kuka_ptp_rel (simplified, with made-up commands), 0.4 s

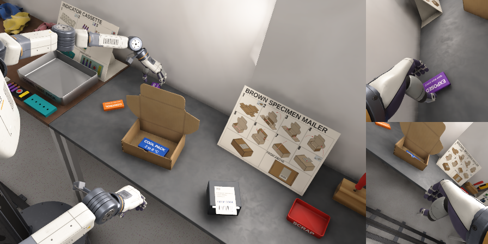R joints 51 87 -63 120 89 -44 -10, 444 -328 183, -1 0 -100, 76 65 0, 30, tips 15 24 124, 21 69 125, 4 70 125, -12 70 121, -28 72 110. L joints 65 45 -75 43 108 -47 -49, 690 414 64, 0 -1 -100, -85 53 0, 68, tips 15 -5 124, 21 -88 125, 4 -88 125, -13 -88 122, -27 -89 109. Torso joints 767. Base. Camera 428 -836 1134, 23 64 -73, 96 -27 6

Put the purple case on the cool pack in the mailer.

R: PTP_REL {A1 -0.02, A2 0.13, A3 -0.01, A4 0.11, A5 0.03, A6 0.09, A7 -0.01}
L: PTP_REL {A1 -3.56, A2 -4.40, A3 2.52, A4 -7.44, A5 1.20, A6 1.78, A7 -5.78}
